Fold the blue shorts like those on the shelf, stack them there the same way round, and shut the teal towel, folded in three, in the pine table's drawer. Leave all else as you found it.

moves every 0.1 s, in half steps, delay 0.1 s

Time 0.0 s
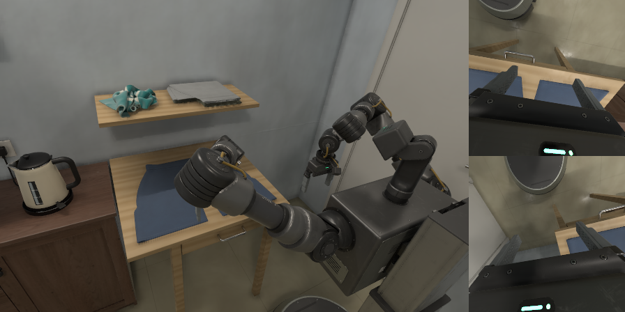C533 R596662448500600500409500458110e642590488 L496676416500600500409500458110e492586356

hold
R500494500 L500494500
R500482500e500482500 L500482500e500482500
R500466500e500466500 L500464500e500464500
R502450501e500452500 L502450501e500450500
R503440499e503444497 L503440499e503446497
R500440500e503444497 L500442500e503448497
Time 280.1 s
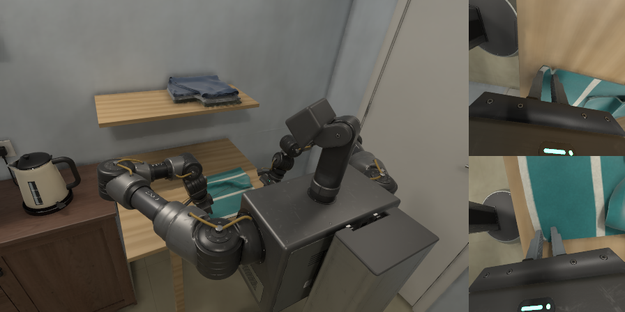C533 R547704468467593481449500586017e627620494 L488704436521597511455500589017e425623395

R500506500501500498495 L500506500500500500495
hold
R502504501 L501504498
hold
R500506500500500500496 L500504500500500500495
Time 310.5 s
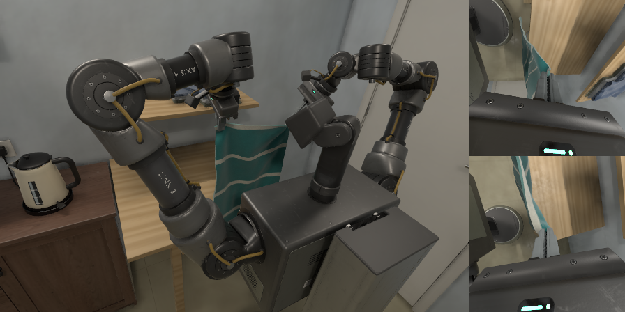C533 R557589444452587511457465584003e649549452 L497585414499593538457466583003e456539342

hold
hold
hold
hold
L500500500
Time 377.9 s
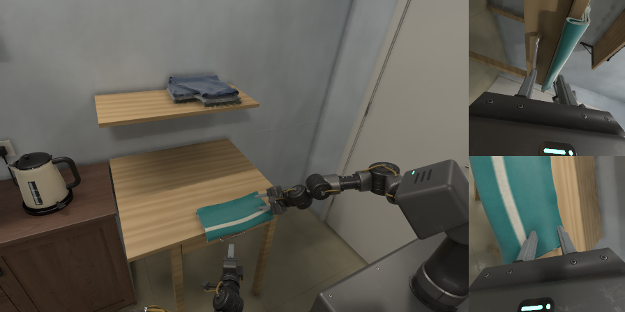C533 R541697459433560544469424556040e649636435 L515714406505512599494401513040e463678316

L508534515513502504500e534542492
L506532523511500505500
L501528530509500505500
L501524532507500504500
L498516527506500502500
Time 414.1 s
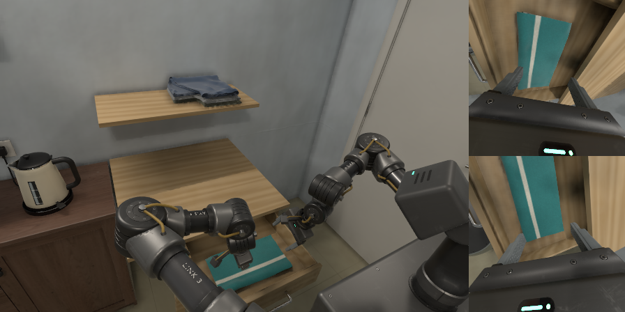C533 R559692409464590523458462582090e624607432 L519692388505590544458462583090e459612343

hold
B499500500
B491500500
B476500500
B460500500
B451500500
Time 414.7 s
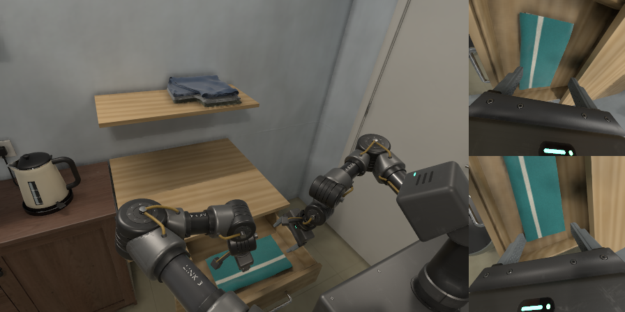C533 R562693404464591523457463582090e628607424 L521693384505590543458463583090e463612335

B448500499
B455500499
B469500500
B486500500
hold
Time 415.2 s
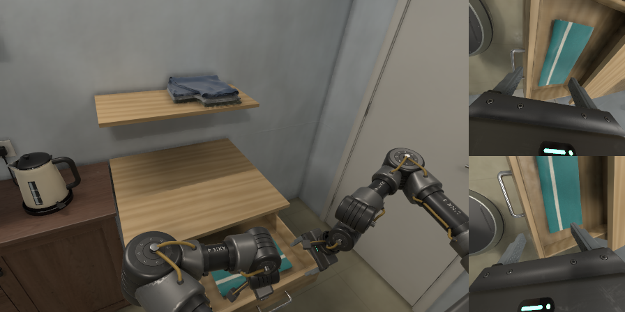C533 R573691383464590524458461582090e637607407 L532691363505590544458462582090e472612318

hold
hold
hold
hold
hold
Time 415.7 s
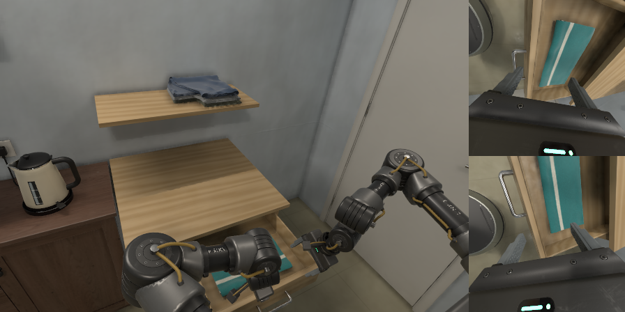C533 R572692384464590524458462582090e637607407 L532692364505590544458462583090e472612318

hold
R505500504 L508502496500500500460
R513498504 L519502487500500500460
R520498508 L531506480500500500460
R526498512 L539510476e537484535
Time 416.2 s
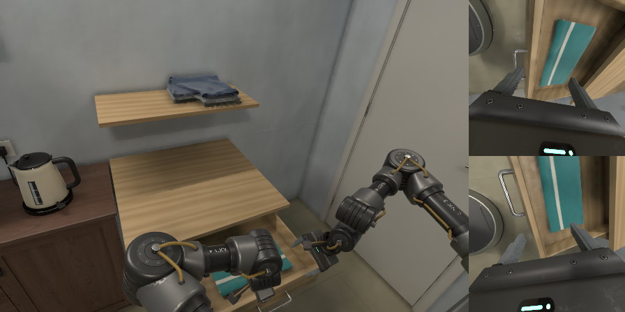C533 R574692385464590523458462582090e640607408 L534692362505590544458462583084e474611321

R531498516 L544516474500500500460e550476543
R535498517 L547518471500500500460e557478547
R538496518 L547522471500500500460e559492547
R536496518 L546524472500500500460e564498549
R536498518 L541528477500500500466e567492546
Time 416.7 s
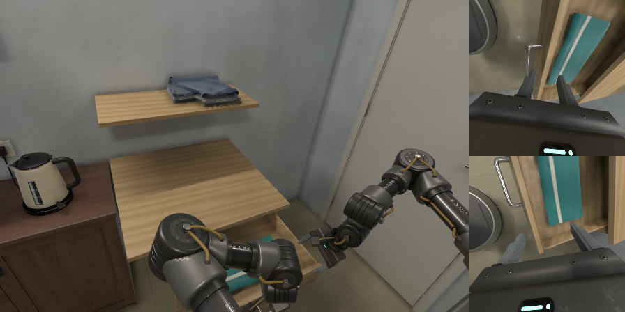C533 R581691389464590524458462582090e650607410 L544696356505590544458462582027e487608332

R535498517 L538528480
R536498518 L532532485
R536496518 L529532488
R536498518 L525534495
R535498517 L521536498
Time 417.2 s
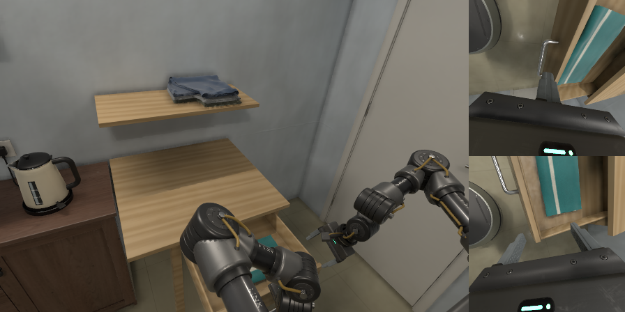C533 R590690393464590523458462582090e663608411 L553704353505590544458462583000e499612341

R536498518 L518540502
R536496518 L516542503
R536496518 L516548503
R535498517 L516552503
R536498518 L514556502
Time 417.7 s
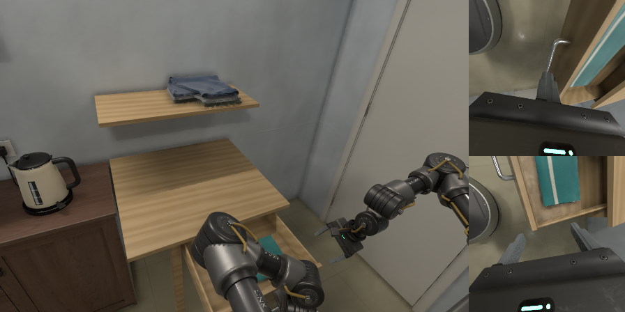C533 R598690398464590523458462582090e675609410 L557714353505590544458462583000e503624343

R535498517 L511556504
R533498516 L510556503
R529498513 L508552502
R526498512 L504542499500500500500
R519498508 L503532499
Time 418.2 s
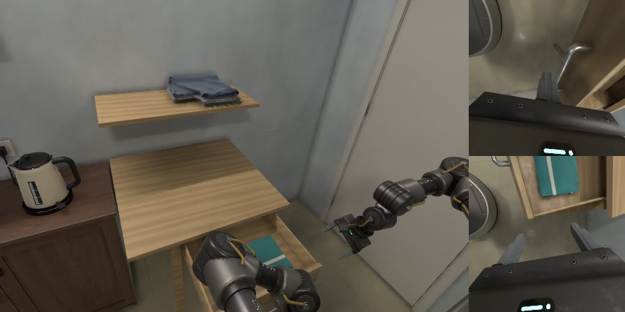C533 R606689402464590523458462582090e686611407 L559727354505590544458462583000e502638341

R509498505 L502518501
hold
L500500500
R500500500
hold
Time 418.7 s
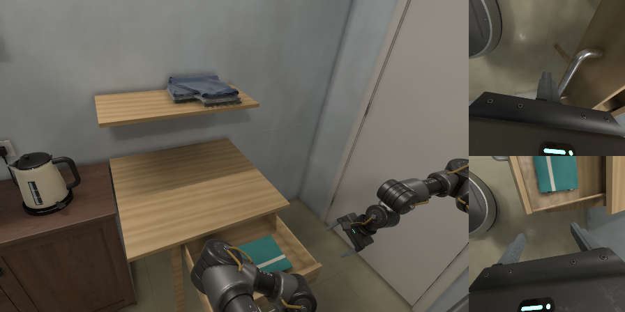C533 R608689403464590523458462582090e688611407 L560730354505590544458462583000e502640340

L499498504
L495498509
L493498517502500501500
L489500522503500503500
L488500526505500504500
L484500533505500504500
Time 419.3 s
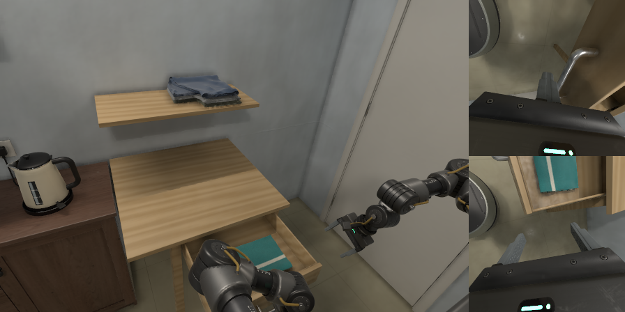C533 R608689403464590523458462582090e688611407 L558730357504589545458461582000e500640339

L482500538508500502500
L480500544508500502500
L476500549510500503500
L476500551507500504500
L476498551509500505500
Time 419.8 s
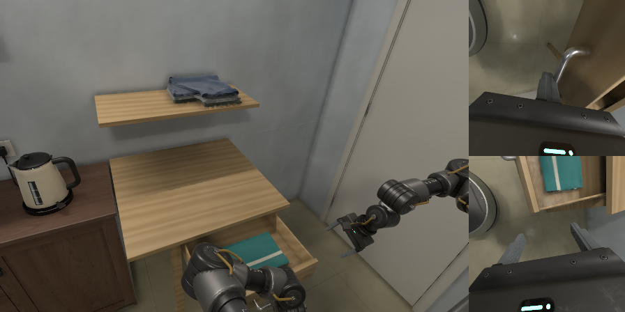C533 R608689403464590524458462582090e688611407 L554730367502587550460455580000e495640336

L476498549509498505500
L476498551510498503500
L476498549508500502500
L474498549509500505500e489494496
Re498492499 L475498547509500505500e498492499
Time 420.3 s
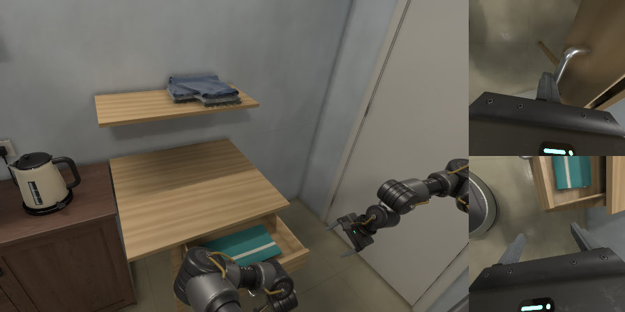C533 R608689403464590524458462582090e688611407 L548731378500584555461449577000e492641334

L474498549509500505500
L476498549507500504500
L474498549509500505500
L477498547509500505500
L476498549509498505500
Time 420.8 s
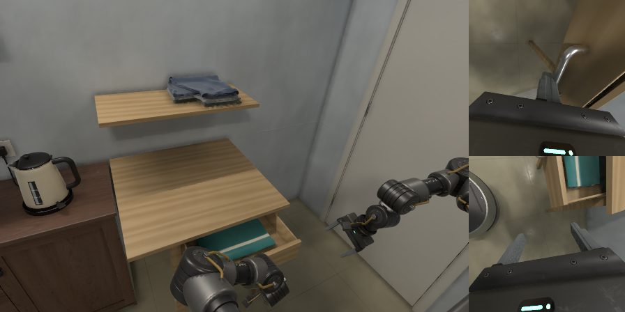C533 R608689403464590524458462582090e688610407 L542731389497580560463443573000e491640334

L476498549507498504500e503498503
L477498547508500502500e503494503
L477498547510500503500e503494503
L475498547509500505500
L475498547509500505500
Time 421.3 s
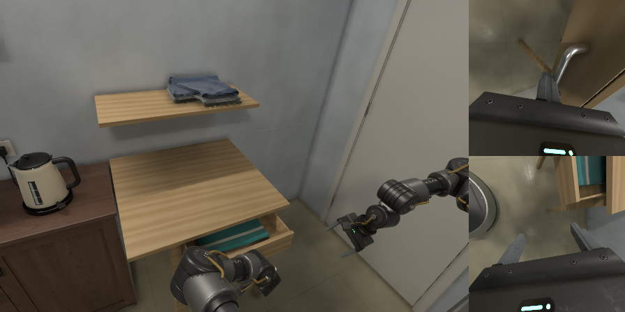C533 R608689403464590524458462582090e688610407 L536731401494576565465437569000e491640334

L475498547509500505500
L477498547509500505500
L477498547509498505500
L477498547507498504500e514502509
L477498547507500504500e514500509
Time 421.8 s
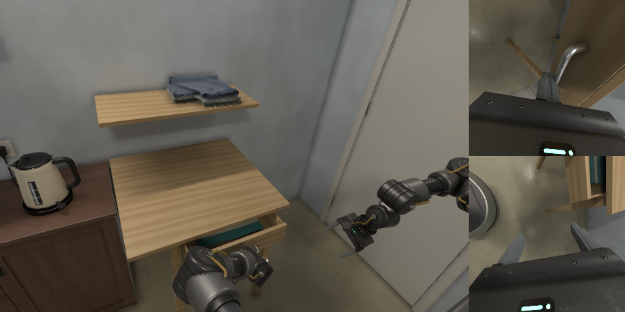C533 R608689403464590524458462582090e688610407 L531731412491571570467432565000e493641335

L476498549509500505500e513508506
L477498547509500505500e505520497
L478498543508500502500e505524497
L482498538508500502500
L483498535508500502500
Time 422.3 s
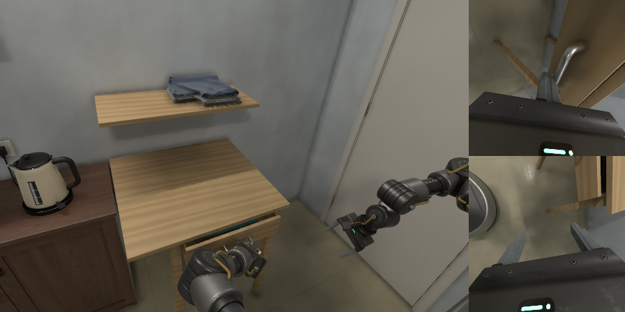C533 R608689403464590524458462582090e688610407 L525731423490567574469427561000e495644336

L485498529505500504500
L487498527503500503500
L489498522503498503500
L491498516504498501500
L495498511504500501500
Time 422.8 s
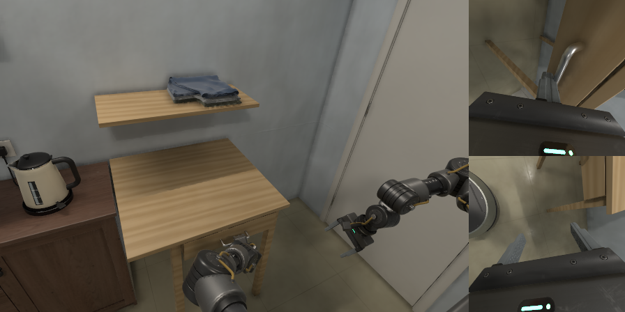C533 R608689403464590523458462582090e688610407 L522731429488564576471424558000e498646337

hold
hold
hold
L497498503
L496498507
L495498509
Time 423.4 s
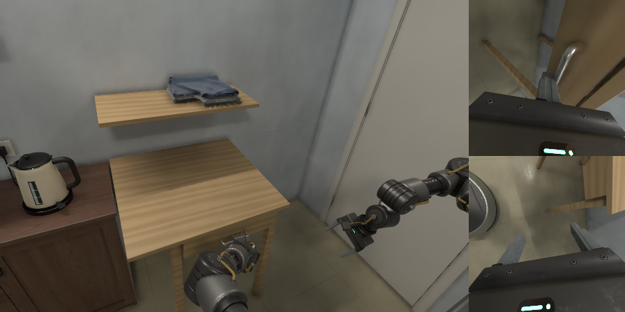C533 R608689403464590523458462582090e688610407 L521731431488563577471424558000e498647337

L495498509502498501500
L496498507
L496498507
L496498507500500500500
L495498509
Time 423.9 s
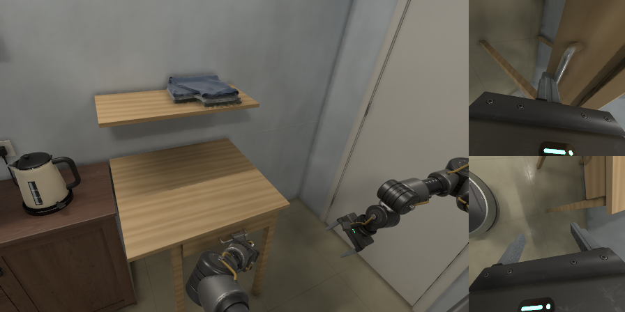C533 R608689403464590523458462582090e688610407 L520731432487562577471423557000e499647337

L495498509
L496498507
L496498507
L496498507
L496498507
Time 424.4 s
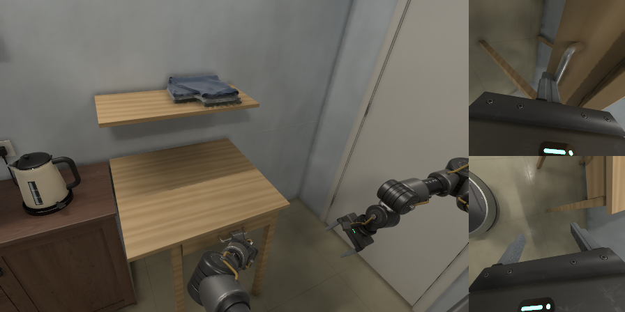C533 R608689403464590523458462582090e688610407 L519731434488562577471423557000e500648337

L496498507
L496498507
L496498507
L496498507
L495498509
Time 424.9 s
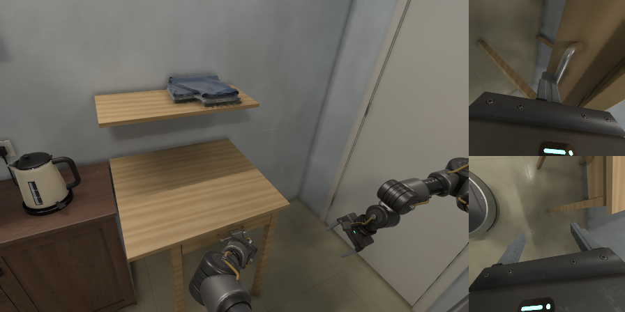C533 R608689403464590524458462582090e688610407 L519731435488563577471424557000e501648338

L500500500500500500500
hold
hold
hold
hold
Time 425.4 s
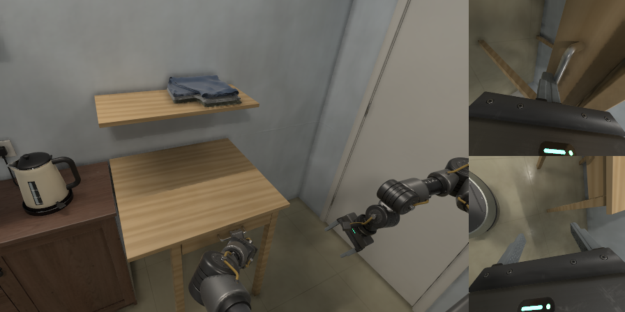C533 R608689403464590524458462582090e688610407 L519731435488563577470424557000e501648338

hold
L502496494
L505496485
L510496474
L515498465
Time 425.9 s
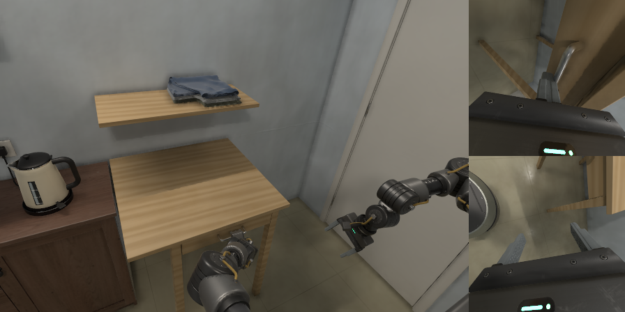C533 R608689403464590523458462582090e688610407 L520730433488563577471424557000e499647337

L515496459
L517496453
L517494451e478490491
L516492448500500500540e478486491
L515488450496500499540
